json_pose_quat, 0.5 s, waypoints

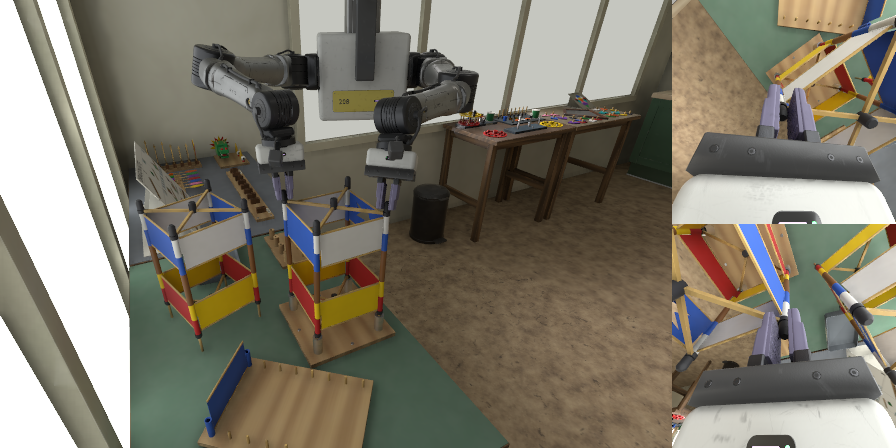R 656 -242 344, 13 3 -99, 20 -98 0, 13. L 740 -32 348, 40 -15 -90, -36 -93 0, 13. Camera 1408 -170 676, -87 5 -48, 6 100 -1
{"right": {"position": [0.656, -0.242, 0.344], "rotation": [0.008, -0.993, -0.100, -0.069], "gripper": 0.013}, "left": {"position": [0.740, -0.032, 0.348], "rotation": [0.038, 0.959, -0.179, 0.216], "gripper": 0.013}}

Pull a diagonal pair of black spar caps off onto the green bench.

{"right": {"rotation": [0.007, -0.993, -0.100, -0.069], "gripper": 0.000}, "left": {"position": [0.730, -0.028, 0.364], "rotation": [0.038, 0.960, -0.179, 0.212], "gripper": 0.000}}
